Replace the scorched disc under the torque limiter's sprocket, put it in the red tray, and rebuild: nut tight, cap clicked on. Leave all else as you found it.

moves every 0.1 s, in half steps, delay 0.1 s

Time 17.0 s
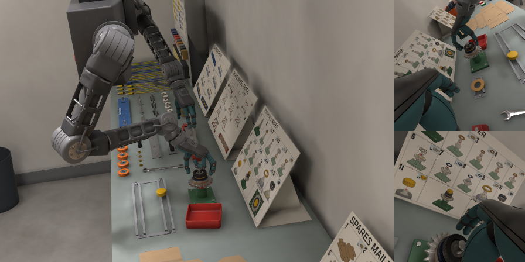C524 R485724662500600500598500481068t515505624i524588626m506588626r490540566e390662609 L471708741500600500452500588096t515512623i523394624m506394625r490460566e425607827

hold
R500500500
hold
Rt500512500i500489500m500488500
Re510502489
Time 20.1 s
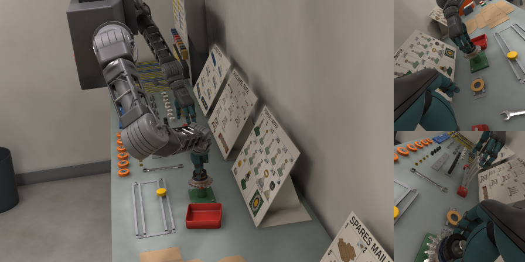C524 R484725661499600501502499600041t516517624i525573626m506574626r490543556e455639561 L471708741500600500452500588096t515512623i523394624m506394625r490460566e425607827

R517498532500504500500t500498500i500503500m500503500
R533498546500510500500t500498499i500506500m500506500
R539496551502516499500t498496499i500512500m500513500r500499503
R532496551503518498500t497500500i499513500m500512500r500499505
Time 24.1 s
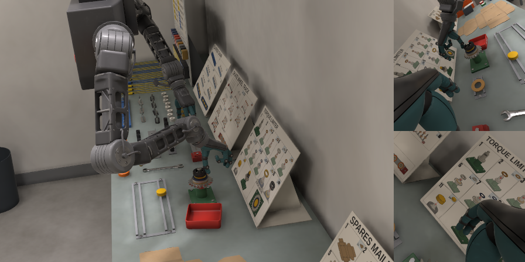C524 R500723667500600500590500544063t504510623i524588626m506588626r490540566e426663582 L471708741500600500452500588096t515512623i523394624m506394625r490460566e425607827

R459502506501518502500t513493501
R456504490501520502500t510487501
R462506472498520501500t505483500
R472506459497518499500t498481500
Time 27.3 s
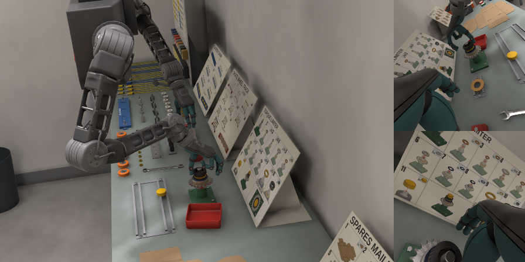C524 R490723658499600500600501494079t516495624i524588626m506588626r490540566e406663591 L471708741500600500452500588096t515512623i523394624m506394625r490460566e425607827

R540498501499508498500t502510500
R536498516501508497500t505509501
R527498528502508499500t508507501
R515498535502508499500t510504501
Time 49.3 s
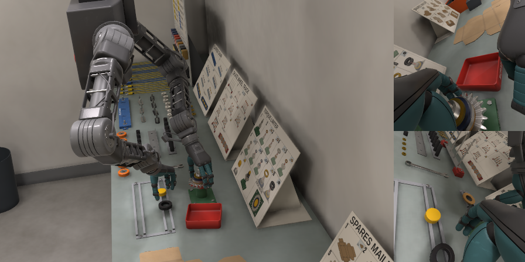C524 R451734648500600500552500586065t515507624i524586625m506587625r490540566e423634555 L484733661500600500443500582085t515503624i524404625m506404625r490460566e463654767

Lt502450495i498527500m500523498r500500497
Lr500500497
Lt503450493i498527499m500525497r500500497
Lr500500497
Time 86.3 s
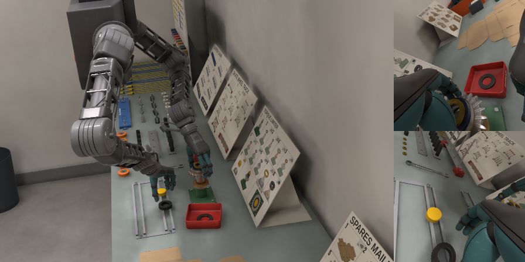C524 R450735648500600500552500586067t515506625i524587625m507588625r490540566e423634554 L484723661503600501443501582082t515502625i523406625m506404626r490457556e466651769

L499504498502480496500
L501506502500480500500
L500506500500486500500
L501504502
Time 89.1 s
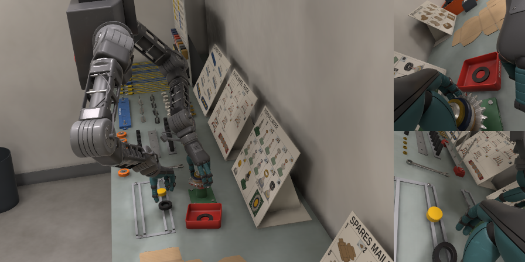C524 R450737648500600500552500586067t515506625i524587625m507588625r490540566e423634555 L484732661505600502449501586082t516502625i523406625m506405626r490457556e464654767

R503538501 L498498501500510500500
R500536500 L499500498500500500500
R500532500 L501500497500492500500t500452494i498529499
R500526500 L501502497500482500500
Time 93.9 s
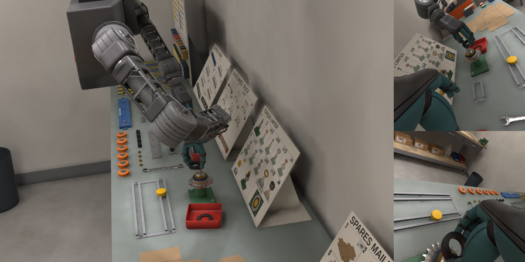C524 R483716661500600500420499560042t517519624i523576625m506575625r489543555e475636570 L469704739500600500451500587096t515512623i523394624m506393626r490460566e422607827

R509500504500484500500
hold
hold
R500500500
hold
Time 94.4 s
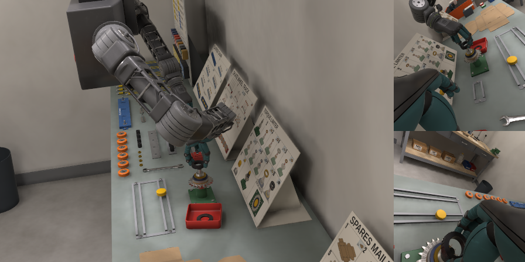C524 R484716661499600500414499552042t517519624i523576625m506575625r489543555e478637574 L469704739500600500451500587096t515512623i523394624m506393626r490460566e422607827

R504510500
R504520500
R504526500
R502526499
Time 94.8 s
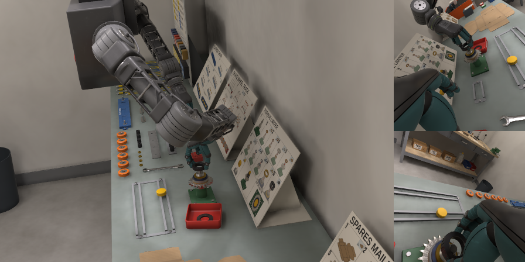C524 R485719661499600500414499552042t517519624i523576625m506575625r489543555e478638574 L469704739500600500451500587096t515512623i523394624m506393626r490460566e422607827

R502522499
R500514500499502498500
R500506500499520498500
R500502500500542500500
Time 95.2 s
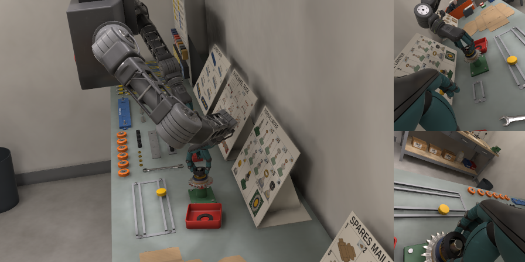C524 R485722662500600500415500553041t516520624i523577625m506575625r489543555e478640576 L469704739500600500451500587096t515512623i523394624m506393626r490460566e422607827

R500502496500570500500t503538486i498480496m499479493
R501500497502590499500
R500500496502596499500
R501500497500592500500
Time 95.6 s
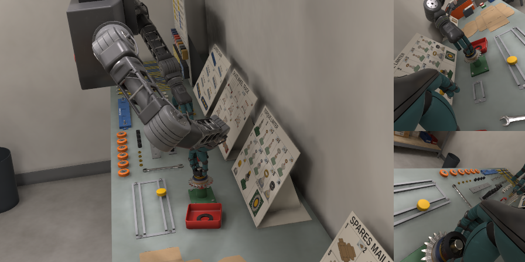C524 R485723661500600500453500588041t516520624i523577625m506575625r489543555e470637568 L469704739500600500451500587096t515512623i523394624m506393626r490460566e422607827

R499500498500586500500
R499500498501580497500
R499500498501576497500
R497500499500576500500
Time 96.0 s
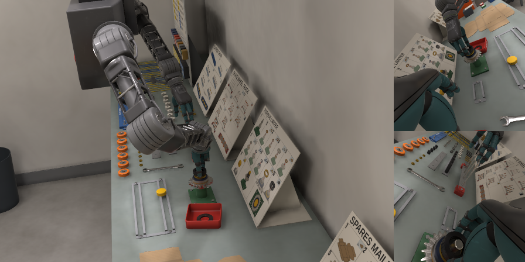C524 R485723661500600500511500599041t516520624i523577625m505575625r489543555e460635560 L469704739500600500451500587096t515512623i523394624m506393626r490460566e422607827

R498502501500580500500
R497502502500586500500
R497500502500596500500 L498500501
R498500501500604500500t503537487i499482496
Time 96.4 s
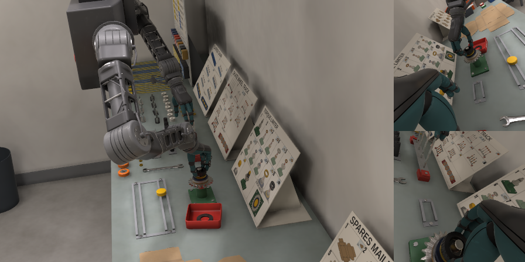C524 R485723661500600501564500577041t516519624i523577625m505575625r489543555e443642560 L469704738500600500451500587096t515512623i523394624m506393626r490460566e422607827

R497500502500606500500
R497500502500606500500e382574601
R497502502500606500500
R497500502498592501500
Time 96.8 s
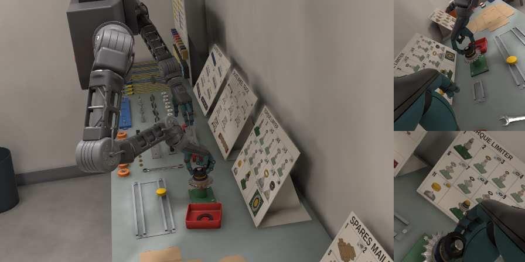C524 R484723661500600501599500514041t515519624i524576625m505575625r489543555e418657575 L469704739500600500451500587096t515512623i523394624m506393626r490460566e422607827

R497500502498552501500
R498500501498518501500
hold
Rt504536488m500480493
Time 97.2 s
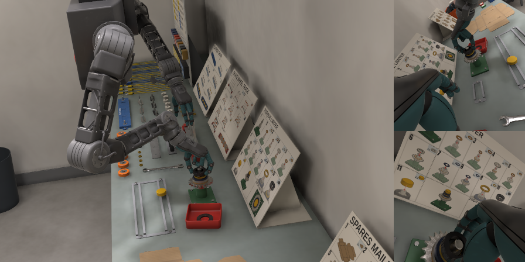C524 R484723661500600501598500481041t516519624i524577625m506575625r489543555e408664590 L469704739500600500451500587096t515512623i523394624m506393626r490460566e422607827

R504502502t502523494i499489498m500488496
R514502500t500504500i500498500m500498500
R529500505500496500500t500499500i500502500m500502500
R548500520500484500500t500499499i500505500m500505500e544514503
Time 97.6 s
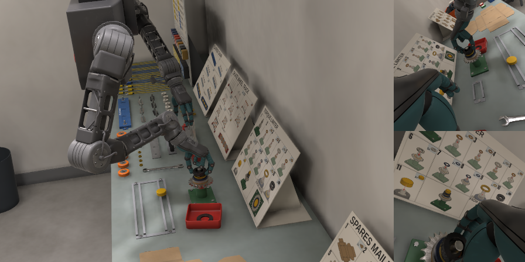C524 R485723661499600500598501481043t516517624i524576625m506574625r489543555e408664591 L469704739500600500451500587096t515512623i523394624m506393626r490460566e422607827

R558500530499474498500t502496499i500510500m500509500r500499502e558514499
R557500528501468497500t503497500i500513500m500512500r500499505
R552500512499468498500t498501500i500508500r501497506
R543500497499468498500t494502500i500503500r501498507
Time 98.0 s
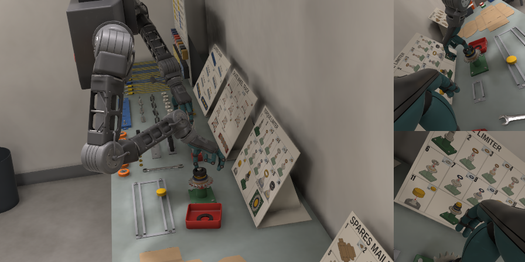C524 R495723667499600501600501499070t521501624i524588625m506585625r489542559e418666591 L469704739500600500451500587096t515512623i523394624m506393626r490460566e422607827

R534500486499468498500t491505500
R522500475499466498500t488505500r500500504
R508502464497466499500t486504500
R488504462498464501500t484498500
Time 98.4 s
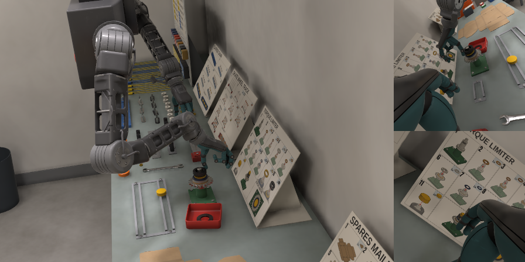C524 R501723665501600501598499520061t524512624i524589625m506588625r490540565e426664585 L469703739500600500451500587096t515512623i523394624m506393626r490460566e422607827

R470506474499464503500t486492499
R458506489499466503500t491488499
R454504505500468500500t497487500
R453502520500468500500t502490500
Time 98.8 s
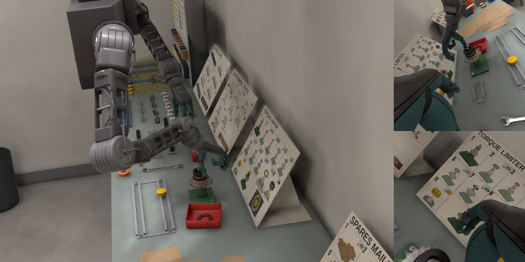C524 R495723661500600500591500542065t504509623i524588625m506588625r490540566e429657573 L469704738500600500451501587096t515512623i523394624m506393626r490460566e422607827

R459502532501468502500t507493501
R472500546501468502500t510498501
R487500551500468500500t512503502
R502498553502468499500t513507502
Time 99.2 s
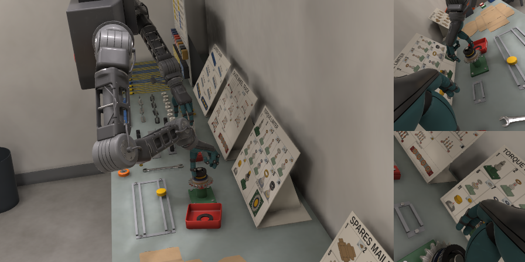C524 R488724666499600499578501562079t506494623i524588625m506588625r490540566e432654571 L469704738500600500451500587096t515512623i523394624m506393626r490460566e422607827

R520498547502468499500t509512501
R532498532502468499500t503515501
R536498516500468500500t497514500
R536500497500468500500t493511500
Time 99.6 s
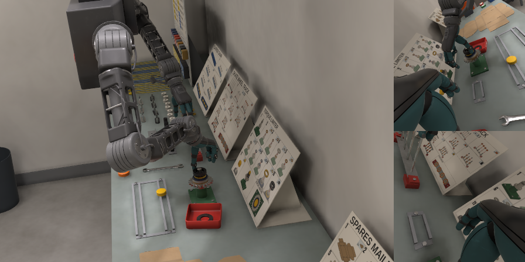C524 R490724675499600501563500578071t526502624i524588625m506588625r490540566e441656573 L469704739500600500451500587096t515512623i523394624m506393626r490460566e422607827

R531500481499468498500t491506500
R518502468499466498500t489500500
R498502463500466500500t488494500
R482504459498468501500t490489501
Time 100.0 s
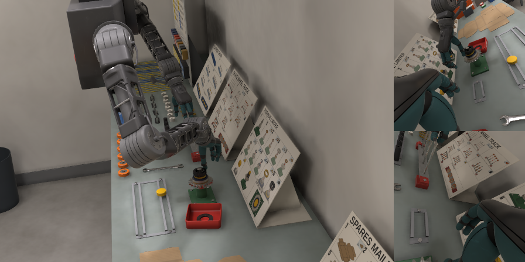C524 R494723673500600501544499590054t518519623i524588625m506588625r490540566e451651570 L469704739500600500451500587096t515512623i523394624m506393626r490460566e422607827

R466506464498468501500t494485501
R451506478499468503500t500484501
R445504494499468503500t506486500
R444502511501468502500t511492500
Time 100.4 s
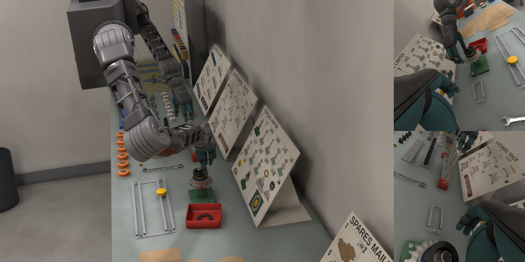C524 R490723667501600500525500597066t503507624i524588625m506588625r490540566e456643564 L469704738500600500451501587096t515512623i523394624m506393626r490460566e422607827

R452502525501468502500t514499501
R463500539501470502500t514504501
R478500549501470502500t510509501
R497498544502468499500t502511501e542514533
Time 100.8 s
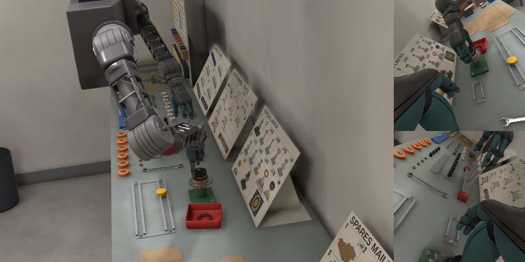C524 R479724671499600500501500600078t521495624i524588625m506588625r490540566e459643566 L469704738500600500451500587096t515512623i523394624m506393626r490460566e422607827

R516498533502466499500t496511501
R527498521500466500500t494509501
R535500507499466498500t491506500
R536502490501466497500t489500500
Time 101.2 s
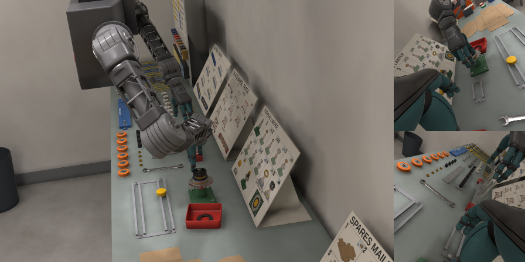C524 R480724677499600500481500598065t529508624i524588625m506588625r490540566e467645572 L469704739500600500451500587096t515512623i523394624m506393626r490460566e422607827

R527502471500466500500t487494500
R515502456500468500500t486489500
R501504448500468500500t490483500
R482504448498468501500t497482500
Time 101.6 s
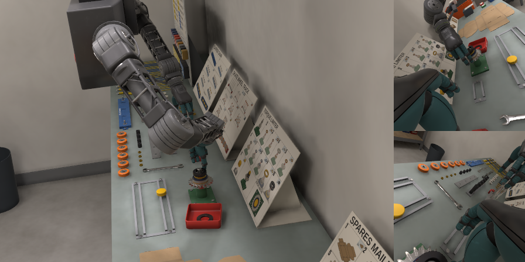C524 R485723673500600501457499590056t508517623i524588625m506588625r490540566e472642573 L469703739500600500451500587096t515512623i523394624m506393626r490460566e422607827

R468504456498468501500t505484500
R455504469498468501500t510491500
R449502482499468503500t513498501
R445502499499468503500t514503501
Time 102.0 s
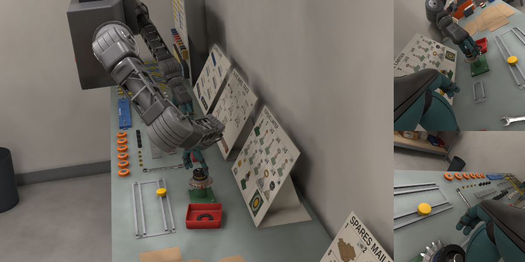C524 R480724665501600500438500578079t505495622i524588625m506588625r490540566e471640570 L469704738500600500451501587096t515512623i523394624m506393626r490460566e422607827

R450502514499468503500t511509501
R464500529500468500500t504512501
R484498536500468500500t497511501
R502498534500468500500t494509501
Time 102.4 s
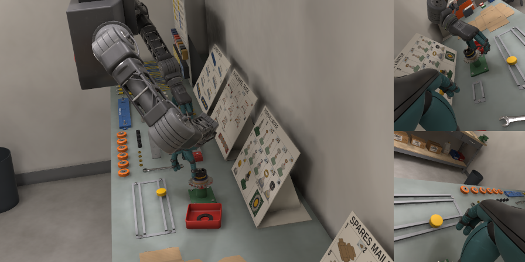C524 R471724667500600500422500563073t527501623i524588625m506588625r490540566e473642573 L469704738500600500451500587096t515512623i523394624m506393626r490460566e422607827

R520500528502466499500t488506501
R536500516502466499500t486501500
R541502498500466500500t487494500
R541502479500466500500t489488500
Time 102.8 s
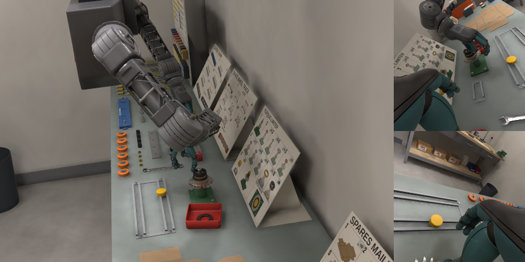C524 R472724671500600500411500547056t521517624i524588625m506588625r490540566e478645581 L469704739500600500451500587096t515512623i523394624m506393626r490460566e422607827

R536502471500472500500t494484500
R522502475498484501500t500483500
Rt505487500
Rt508492500
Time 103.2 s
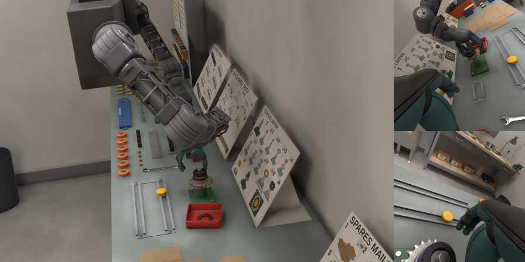C524 R479724668500600501404500529070t505504623i524588625m506588625r490540566e482644584 L469704739500600500451500587096t515512623i523394624m506393626r490460566e422607827

R499500498t509497500
R500500493500498500500t509501501
R500502477500492500500t509503501e504488491
R497502462500486500500t509504501
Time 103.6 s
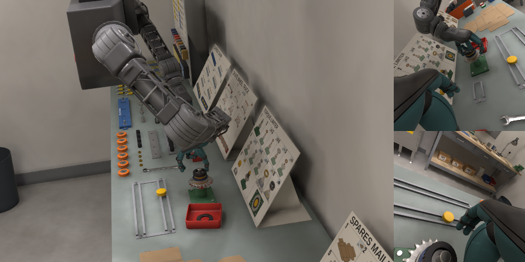C524 R479724667500600501404500527076t510498623i524588625m506588625r490540566e482644584 L469704739500600500451500587096t515512623i523394624m506393626r490460566e422607827

R489502455498484501500t510506501
R475502459498484501500t510508501
R462502469498484501500t508510501
R456502482501484502500t503512500
